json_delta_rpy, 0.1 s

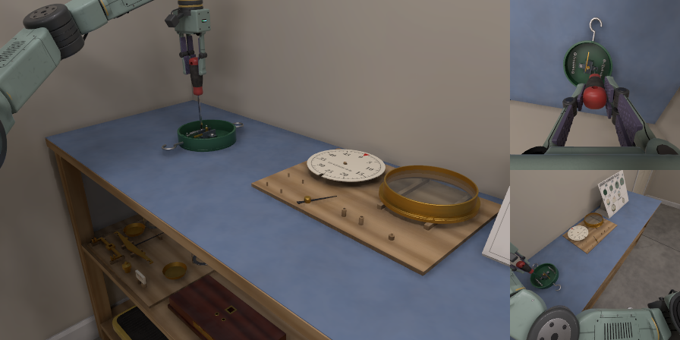R 812 242 207, 0 0 -100, -26 96 0, 31. Base. Camera 201 -767 444, 56 71 -42, 77 -63 -3

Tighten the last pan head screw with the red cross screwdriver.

{"arm": {"position": {"x": 0.9, "y": -0.3, "z": 0.2}, "rotation": {"roll": 0.0, "pitch": 0.2, "yaw": 11.4}, "grip": 0.18}}
